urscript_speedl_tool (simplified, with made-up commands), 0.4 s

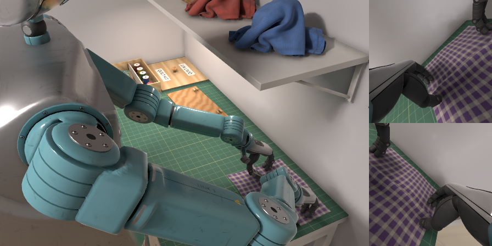R 298 771 572, 0 100 0, 93 0 37, 43, tips 15 18 124, 21 76 125, 4 76 125. L 225 771 762, 0 100 0, -93 0 -37, 43, tips 15 -18 124, 21 -76 125, 4 -76 125. Base. Camera 1587, -2 59 80, 100 4 0

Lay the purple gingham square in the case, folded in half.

right: speedl(in_tool([0.000, 0.001, 0.008, 0.00, 0.00, 0.00]), a=5)
right: rq_move(137)
right: set_thumb([0.000, -0.002, 0.002])
right: set_index([0.000, 0.000, 0.000])
right: set_middle([0.000, 0.000, 0.000])
left: speedl(in_tool([0.000, 0.000, 0.007, 0.00, 0.00, 0.00]), a=5)
left: rq_move(136)
left: set_thumb([0.000, 0.004, 0.002])
left: set_index([0.000, -0.002, 0.002])
left: set_middle([0.000, 0.000, 0.000])
set_base([0.000, 0.000, 0.000])
